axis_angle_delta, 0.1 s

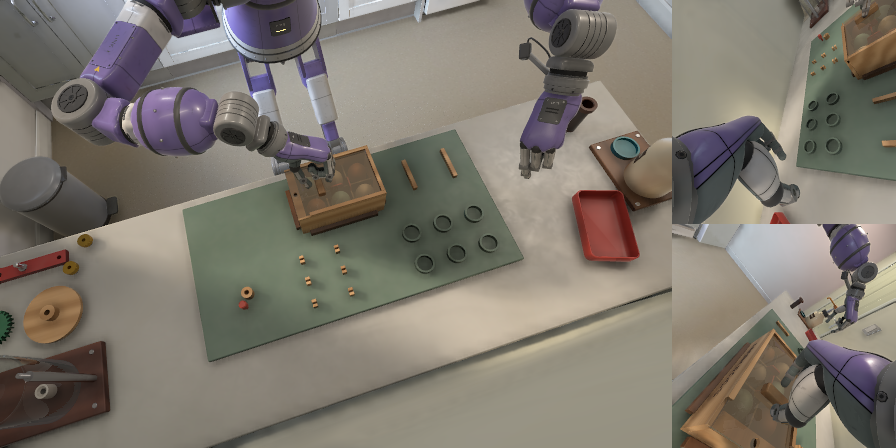R 486 -34 116, 32 3 -95, 4 100 5, 16, tips 15 25 124, 15 69 125, 7 43 72, -10 40 66. L 617 362 177, 24 20 -95, -64 76 0, 25, tips 16 -19 124, 15 -74 125, 6 -43 74, -10 -40 66. Base. Camera 888 -88 825, -38 8 -92, 30 95 -4

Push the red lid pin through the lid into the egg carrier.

right position: 1.5 -1.7 1.9; rotation: 0.00 0.60 -0.80 2.5; gripper: 1.6; thumb: 0.0 0.0 0.0; index: 0.0 0.0 0.0; middle: 0.0 0.0 0.1; ring: 0.0 0.0 0.0
left position: 0.0 0.0 0.0; gripper: 2.5; thumb: 0.0 0.0 0.0; index: 0.0 0.1 0.0; middle: 0.0 0.0 0.0; ring: 0.0 0.0 0.0
